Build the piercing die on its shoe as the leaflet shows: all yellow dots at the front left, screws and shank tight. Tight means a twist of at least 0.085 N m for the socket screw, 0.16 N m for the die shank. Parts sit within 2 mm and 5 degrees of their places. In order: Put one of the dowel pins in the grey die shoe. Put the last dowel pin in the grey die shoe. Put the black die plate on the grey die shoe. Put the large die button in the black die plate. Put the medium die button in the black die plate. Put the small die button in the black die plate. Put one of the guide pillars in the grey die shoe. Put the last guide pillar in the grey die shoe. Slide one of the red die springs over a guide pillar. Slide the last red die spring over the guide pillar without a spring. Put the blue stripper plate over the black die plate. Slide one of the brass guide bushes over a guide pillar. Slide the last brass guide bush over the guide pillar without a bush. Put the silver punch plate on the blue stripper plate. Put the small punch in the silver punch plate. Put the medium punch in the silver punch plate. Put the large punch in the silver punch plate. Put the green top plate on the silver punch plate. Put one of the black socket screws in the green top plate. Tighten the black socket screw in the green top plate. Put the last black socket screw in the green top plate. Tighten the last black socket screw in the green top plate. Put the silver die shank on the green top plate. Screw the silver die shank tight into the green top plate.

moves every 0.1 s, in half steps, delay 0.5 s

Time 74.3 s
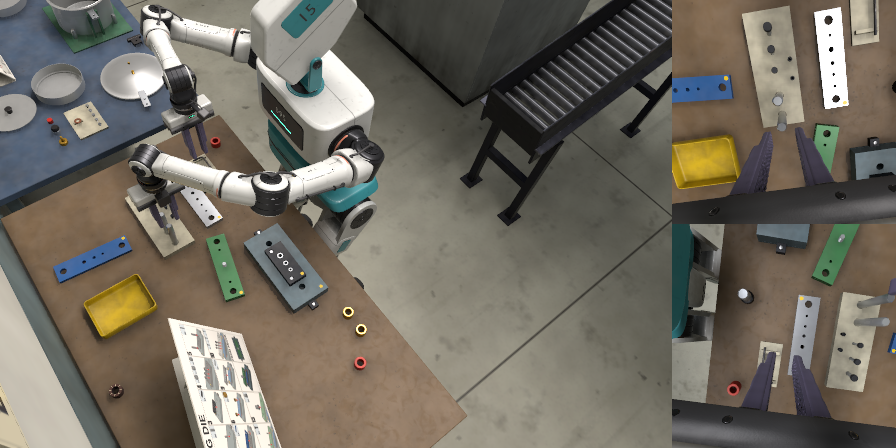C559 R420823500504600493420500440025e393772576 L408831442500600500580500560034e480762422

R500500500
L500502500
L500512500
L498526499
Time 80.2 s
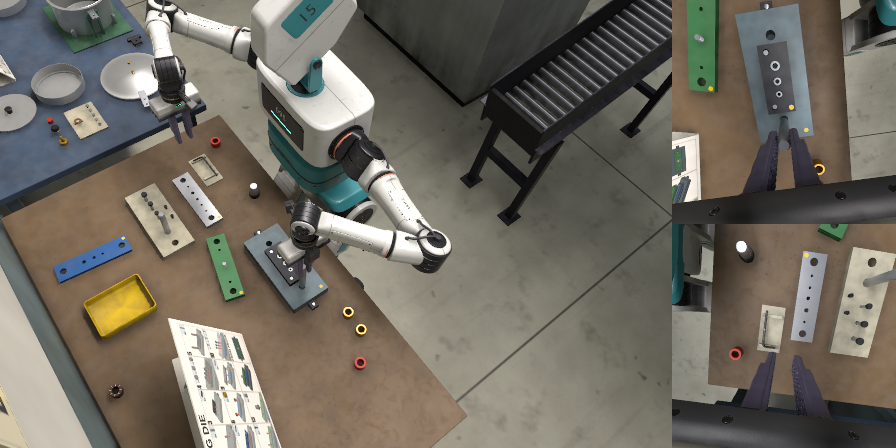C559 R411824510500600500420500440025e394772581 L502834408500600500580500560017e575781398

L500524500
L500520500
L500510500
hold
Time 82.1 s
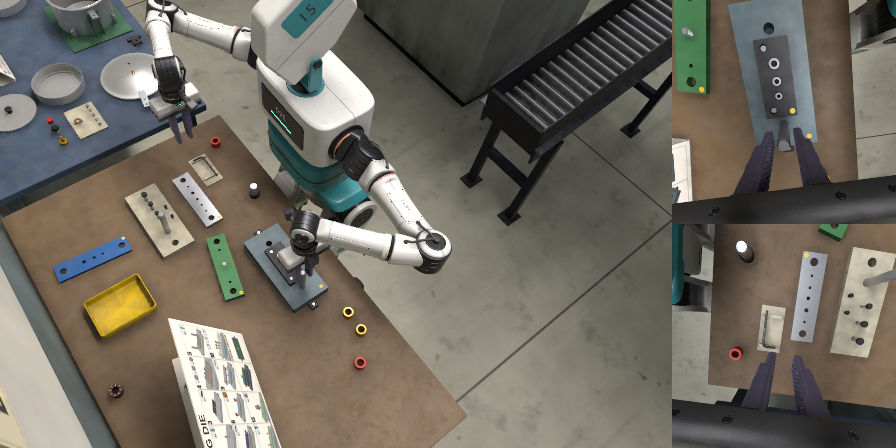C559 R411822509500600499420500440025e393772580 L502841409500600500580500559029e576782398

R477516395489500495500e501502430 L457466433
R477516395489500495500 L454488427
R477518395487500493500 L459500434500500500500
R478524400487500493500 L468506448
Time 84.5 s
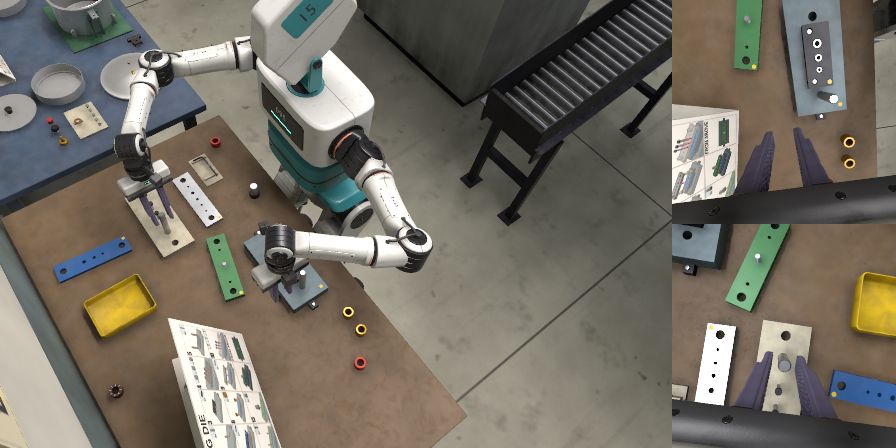C559 R401844451515597480420500440034e394784539 L489823387500600500580500560029e562772394

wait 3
R500498500
R500484500
R500468500
R501452498
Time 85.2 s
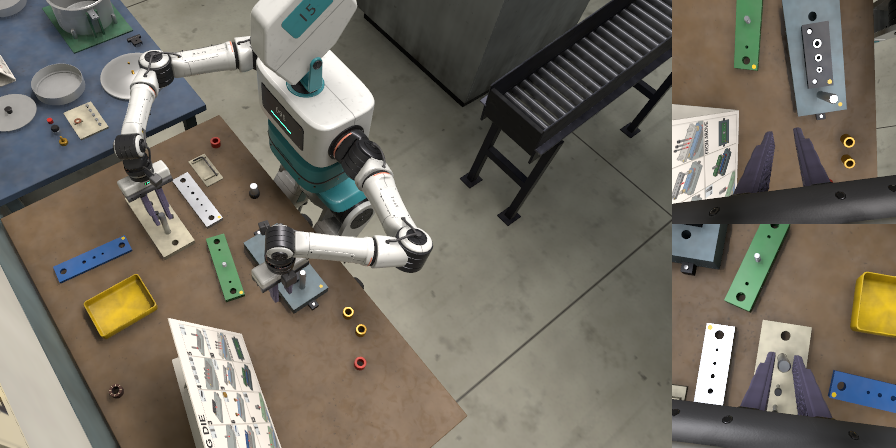C559 R401843451515597480420500440018e394784539 L488823387500600500580500560029e562772394

R502450501
R500466500
hold
R500498500
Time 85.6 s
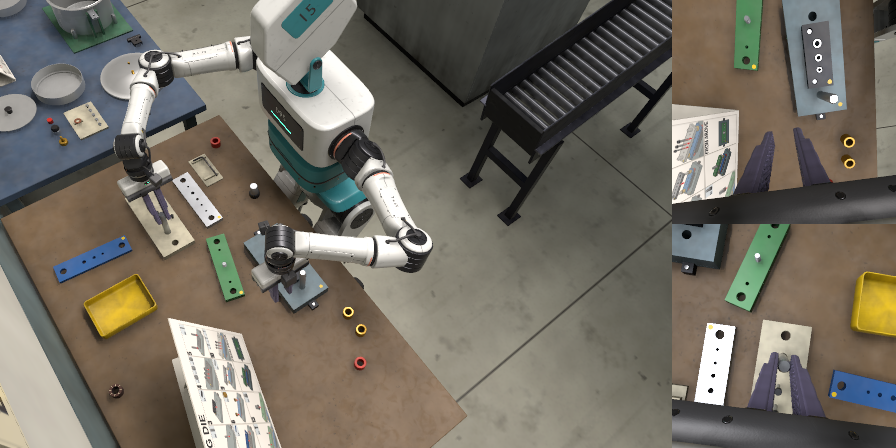C559 R401843451515597480420500440017e394784539 L488823387500600500580500560029e562772394

hold
R503496500
R516482499
R533466494
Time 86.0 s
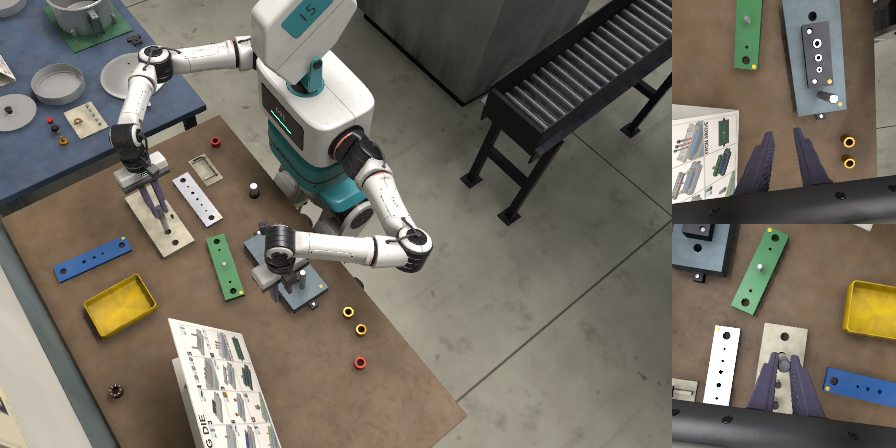C559 R401834451515597480420500440017e395780539 L489823387500600500580500560029e562772394

R559456493
R580458491
R593470488
R598484487
R598492487
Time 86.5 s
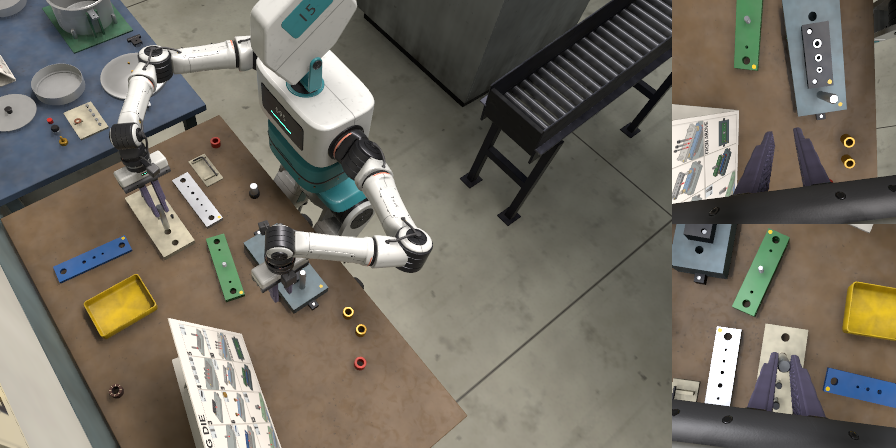C559 R403831451515597480420500440017e395778538 L488823387500600500580500560029e562772394

R600496488501502498500
R600498488
R600498488e526480460
R598498487
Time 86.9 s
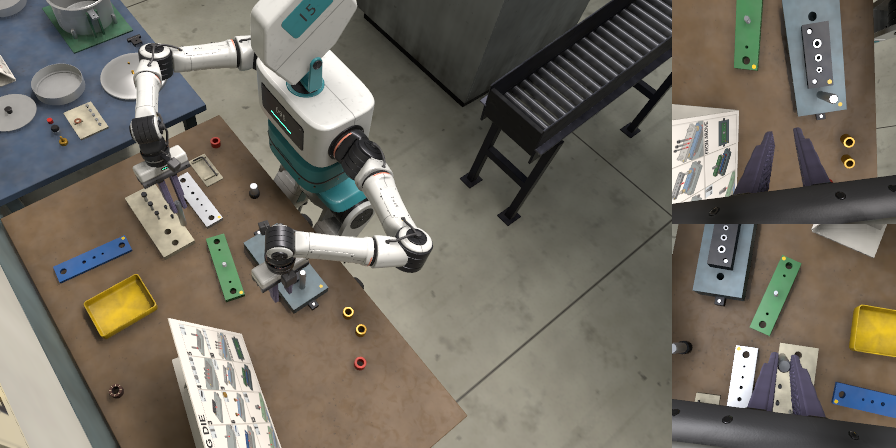C559 R421824449515597480420500440017e398773533 L488823387500600500580500560029e562772394

R599500485
R598506487
R595512487
R579524490
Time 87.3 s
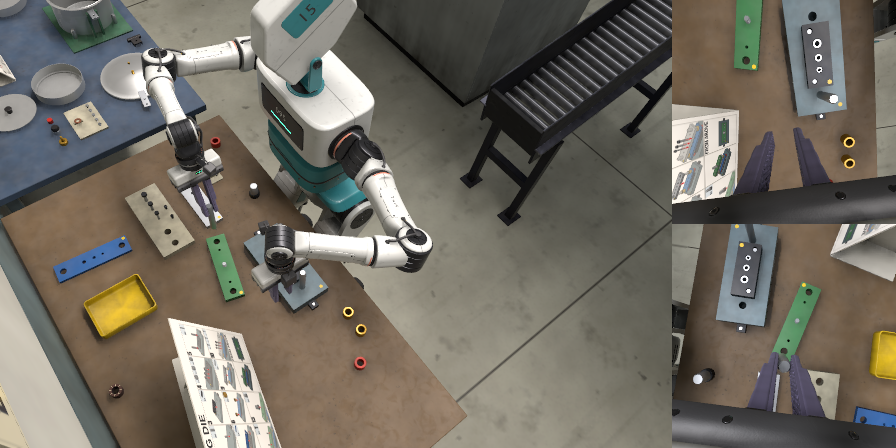C559 R443823446515597480419500441017e403770525 L488823387500600500580500560029e562772394

R559536493
R537538497
R521530498
R508516499
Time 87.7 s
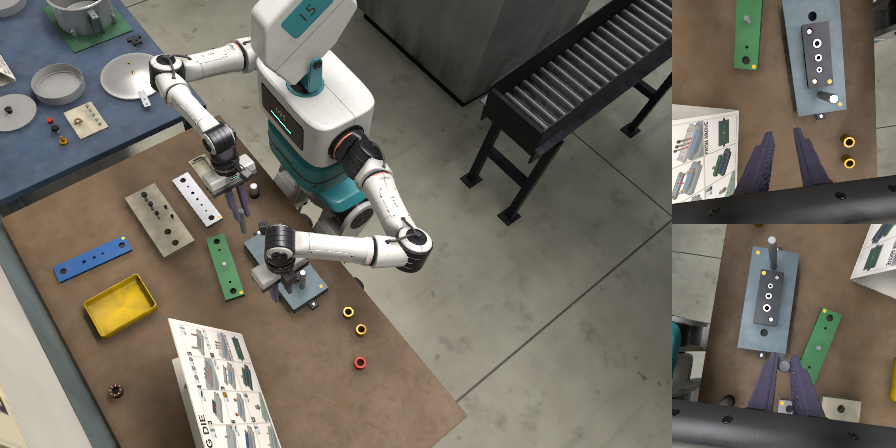C559 R462824443515597481419500441017e409768517 L488823387500600500580500560029e562772394

hold
hold
R499506502
R499514502
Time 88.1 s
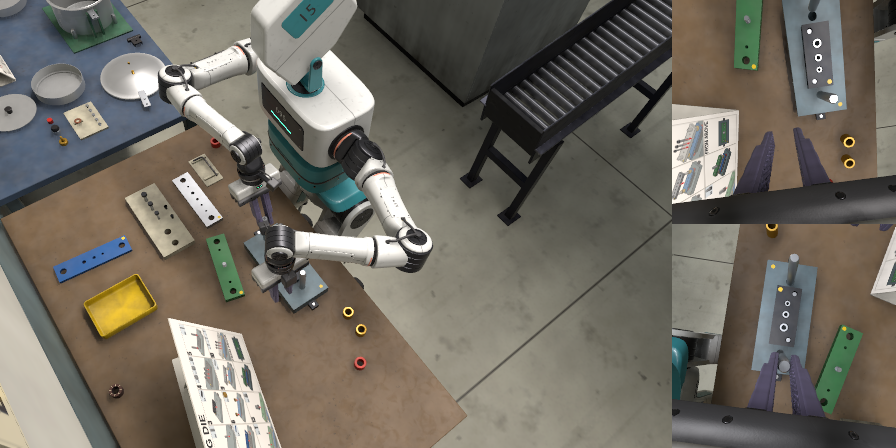C559 R476832442515597480419500441017e415770510 L488823387500600500580500560029e562772394

R499516502
R500514500
R500516500
R500522500
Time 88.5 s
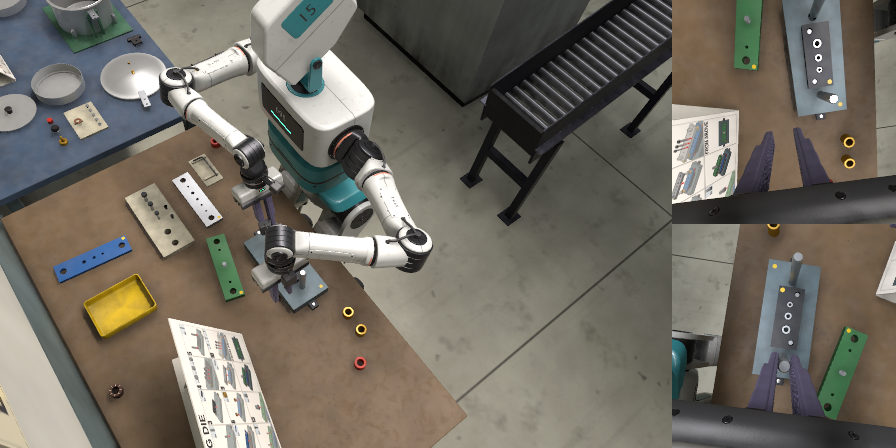C559 R477834442515597480420500441017e415771509 L488823387500600500580500560029e562772394

R500524500
R500522500
hold
R500502500
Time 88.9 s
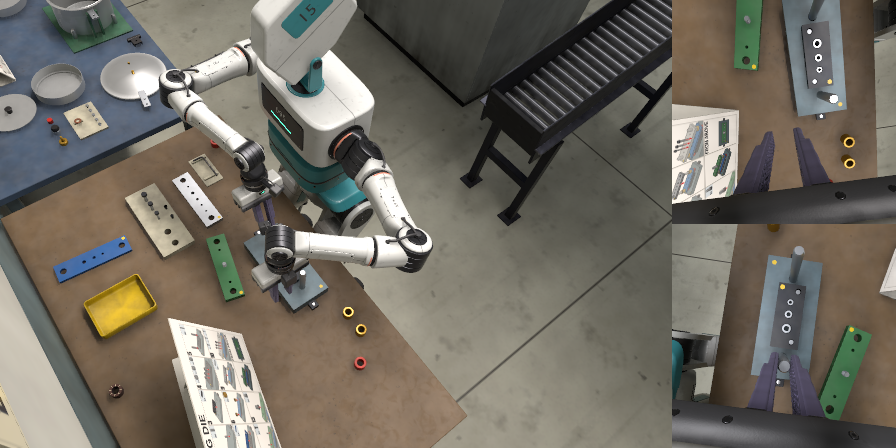C559 R477837442515597480420500441017e415773509 L488823387500600500580500560029e562772394

hold
hold
R500500500499500502514
R500500500499500502512
